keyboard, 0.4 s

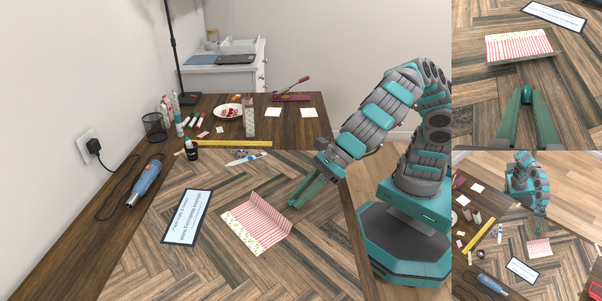R 136 508 523, -68 71 -19, -26 0 97, 18. Camera 1288, -5 54 84, 100 9 0

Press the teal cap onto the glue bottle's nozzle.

> d33 r19 w79 e21 l5 x18
